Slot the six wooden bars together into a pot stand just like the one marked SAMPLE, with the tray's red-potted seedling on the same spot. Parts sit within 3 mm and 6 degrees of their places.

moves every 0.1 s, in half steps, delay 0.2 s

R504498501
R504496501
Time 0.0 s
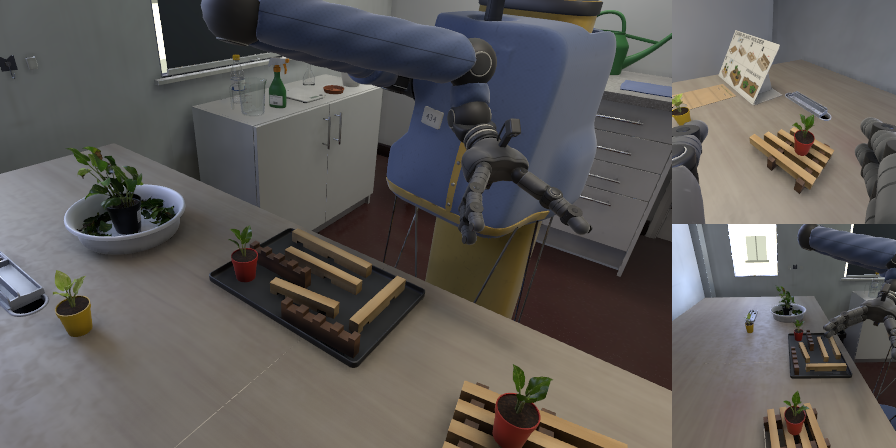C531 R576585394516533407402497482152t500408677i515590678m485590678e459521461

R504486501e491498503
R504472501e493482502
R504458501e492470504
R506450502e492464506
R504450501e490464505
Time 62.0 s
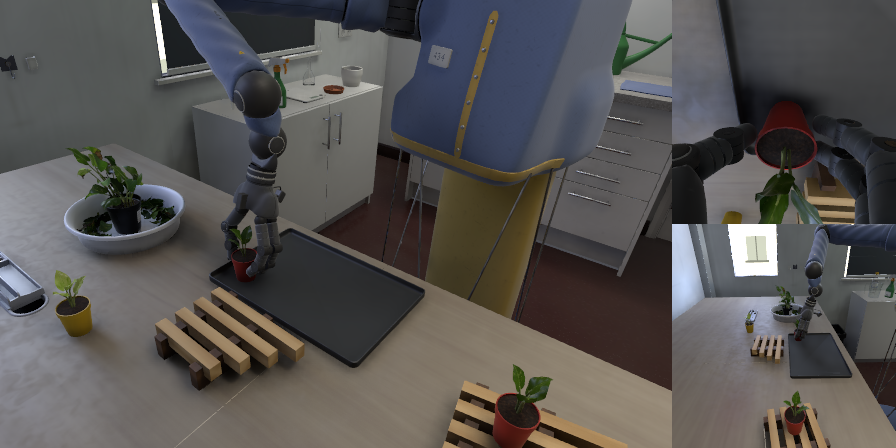C531 R457645449480595477578501437057t500459676i515539678m485539679e409515541

hold
R503498499
Rt500504500i500495500m500496500
Rt500505500m500495500
Rt500505500i500495500
Rt500505500i500495500m500495500
Rt500505500i500495500m500495500
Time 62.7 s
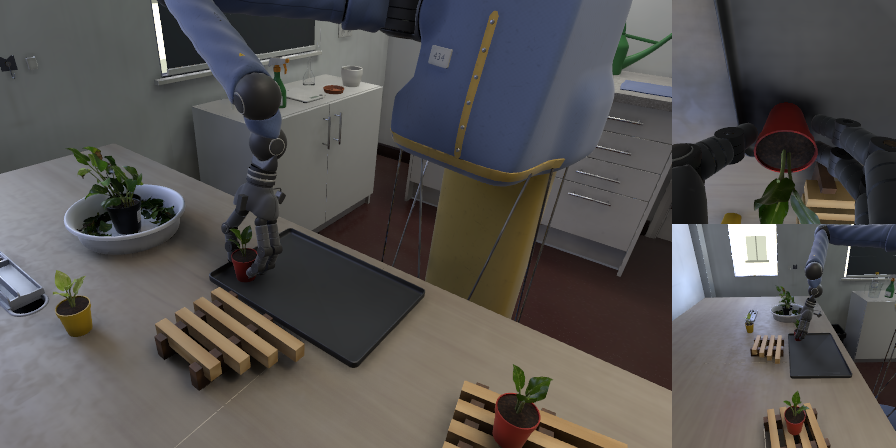C531 R457646449480595477578501437053t500462677i515537678m485537678e409516541

Rt500505500i500495500m500495500
Rt500505500i500495500m500495500
Rt500502500i500498500m500499500
Rt500505499i500497499m500497499
Rt500505498i500496499
Rt500507498i500495499m500495499
Ri500495499
Rt500506499
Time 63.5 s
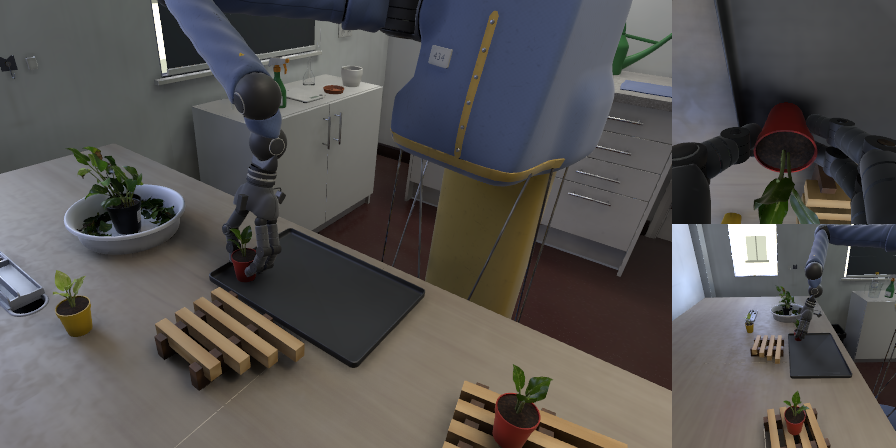C531 R457646449480595477578501437043t500467677i515532678m485533678e409516542

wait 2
R502486501
R502470501
R503444499
R504424493500498500500e504450514
R502418475e508442501
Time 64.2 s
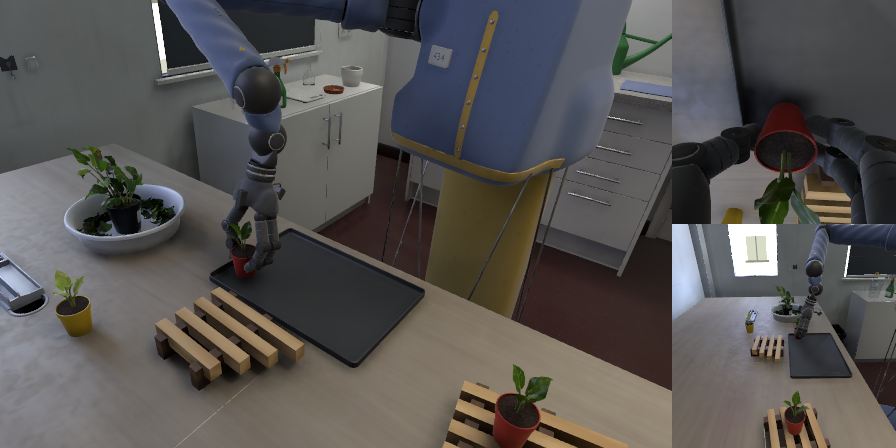C531 R457642449480595477578501437043t500467677i515532678m485533678e409514542

R501424452500496500500e509454486
R498448422500494500500e510474461
R494474399500492500500e513492439
R493492391500490500500e516502430
R494494389500490500500e516506430
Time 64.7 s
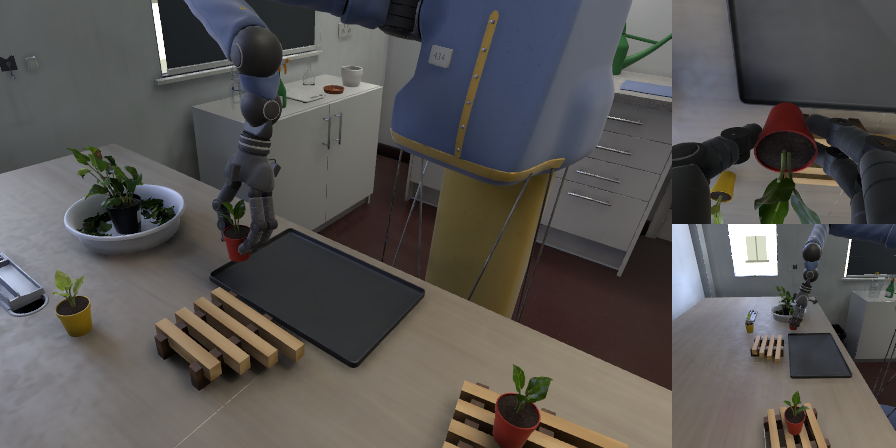C531 R456625436481595476580500440043t500467677i515532678m485533678e412502538

R494496389497490501500e518510430
R495498391497490501500e520512431
R496510406497492501500e517520440
R497520425497494501500e513528452
R499526458497496501500e507526473
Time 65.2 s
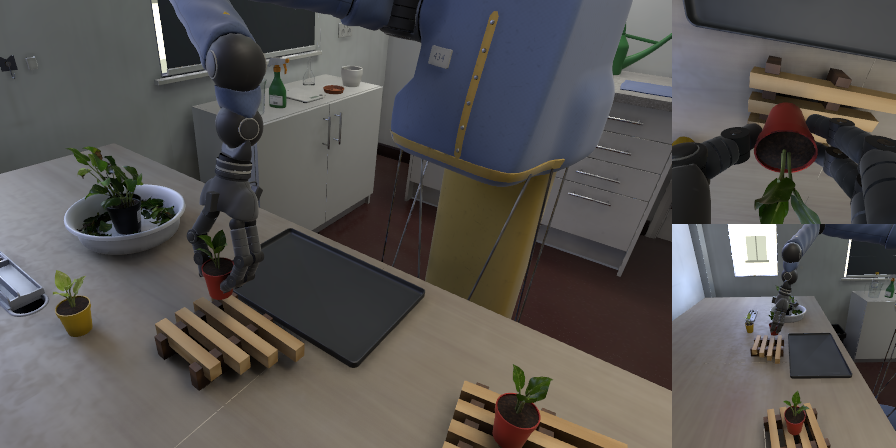C531 R453625406484595475585501448043t500467677i515532678m485533678e417502517

R500524485
R502512501
R503502503
R502498501
hold
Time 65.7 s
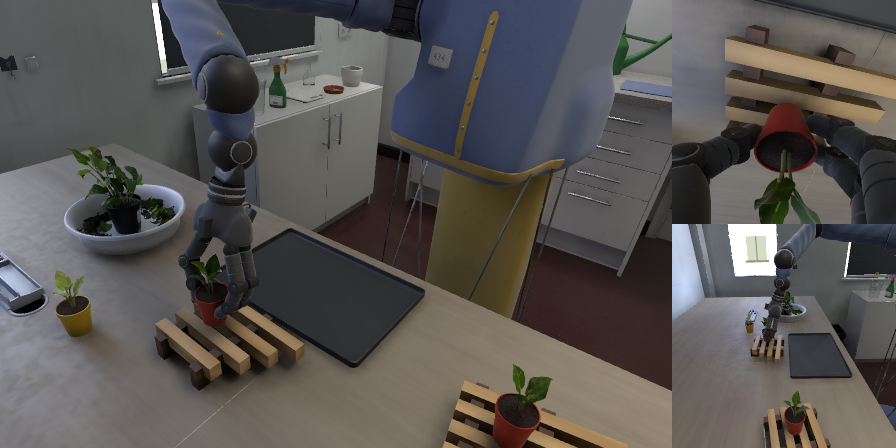C531 R453630398484595474586500450043t500467677i515532678m485533678e419507509

hold
hold
R502504501502500501500
R500510500503500499500
R502510501
R502506501
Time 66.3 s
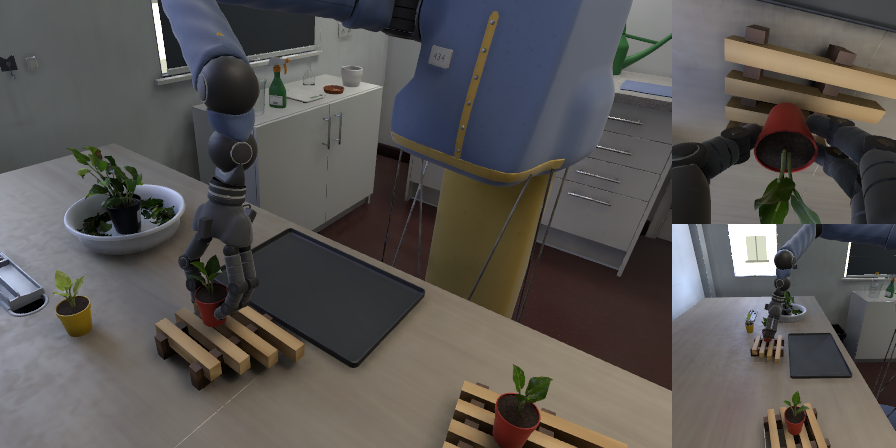C531 R453631398484595474586501450043t500467677i515532678m485533678e419507509

R504504501
hold
hold
hold
R503500499t500503499i500497499m500498499
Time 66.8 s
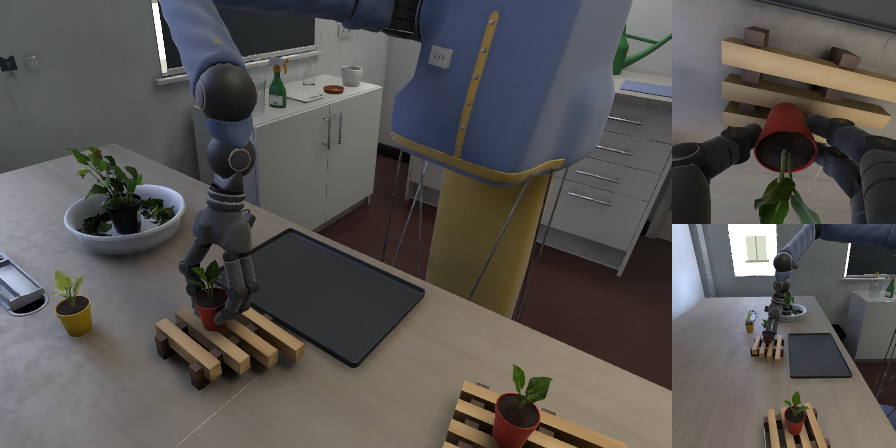C531 R452634398485595474586500450043t500467677i515532678m485533678e419509509

Rt500499500i500499500m500499500
R502498501t500498500i500502500m500502500
R502496501t500497500i500503500m500503500
R502490501t500497500i500505500m500504500
R503484499t500493500i500508500m500508500
R504478501t500485500i500515500m500515500
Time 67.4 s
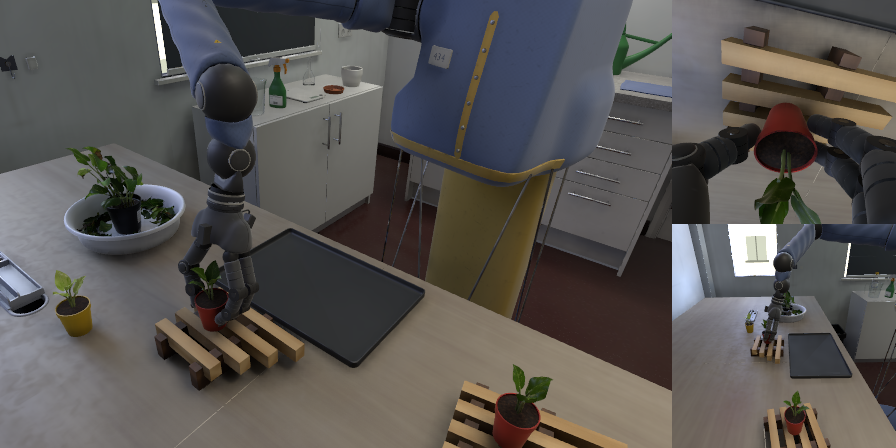C531 R452634398485595474586500450048t500464677i515534678m485535678e419509508

R506472502t500479500i500521500m500522500
R505464504t500474500i500526500m500526500
R506456506t500480500i500521500m500520500e502472507
R510448514502500501500i500513499
R515442519
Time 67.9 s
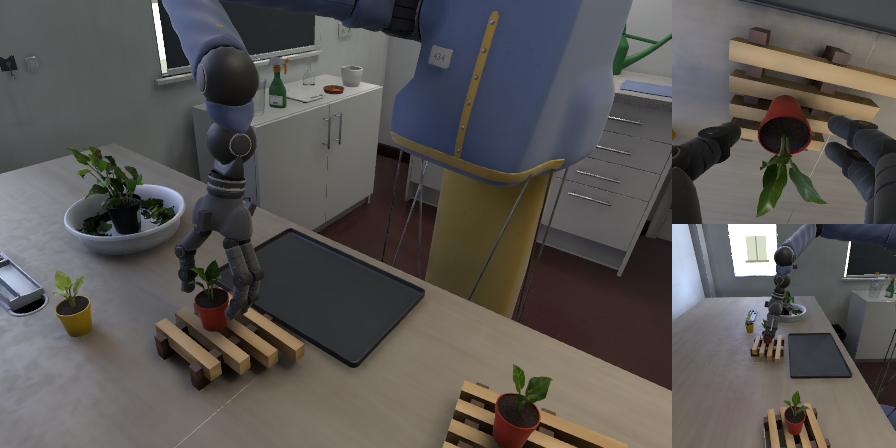C531 R453627399485595474586500450099t500439677i515559679m485560679e419506510

R520432530
R525426540e497454535
R532424546e499452537
R536430551e498456539
R534442551e499462535
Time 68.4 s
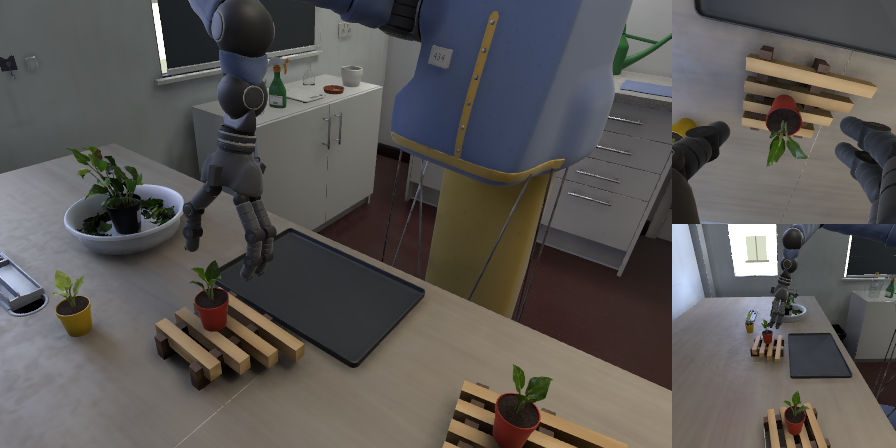C531 R457609407484595474587501450114t500431677i515568678m485568678e419494516

R530454545
R524468535
R518480523
R509488511
hold
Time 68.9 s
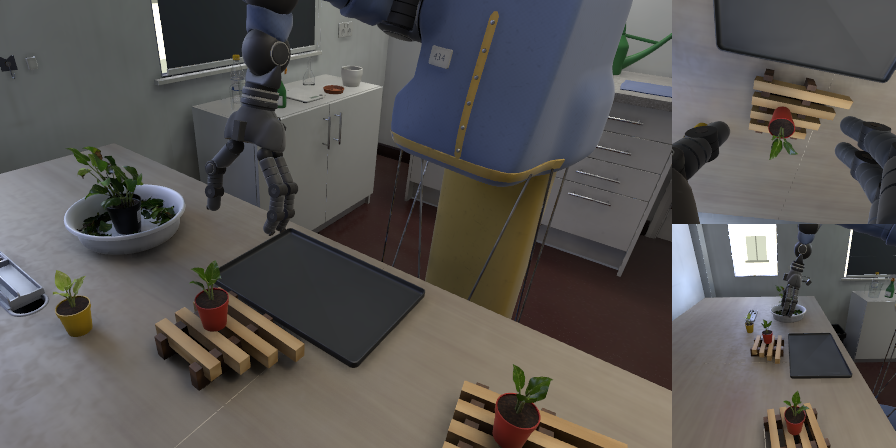C531 R465597419484595474587501450114t500431677i515568678m485568678e419484525

hold
hold
hold
hold
hold
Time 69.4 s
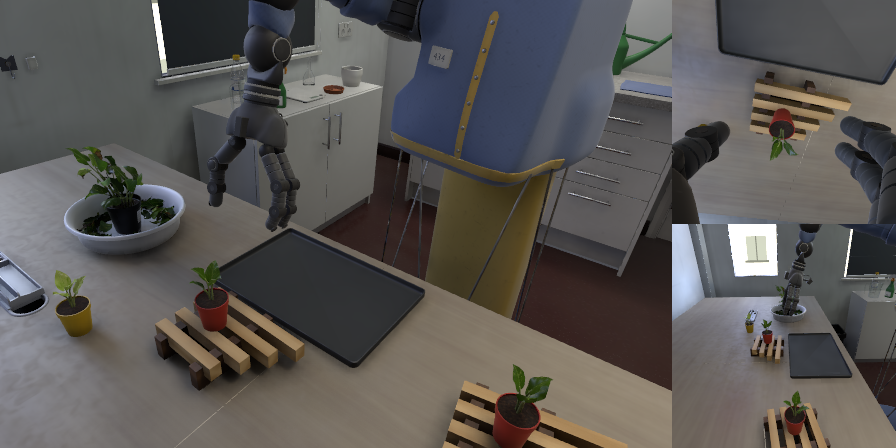C531 R465596419484596475586501450114t500431677i515568678m485568678e420483525

hold
hold
hold
hold
hold
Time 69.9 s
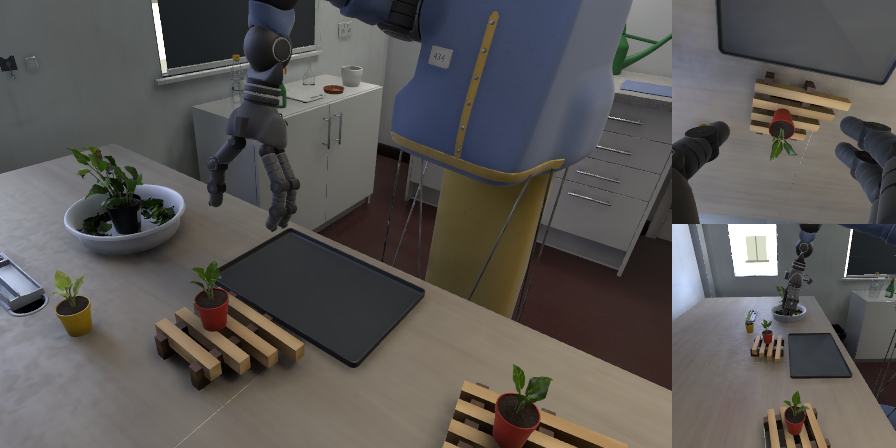C531 R465596419484596475586501450114t500431677i515568678m485568678e420483525

done
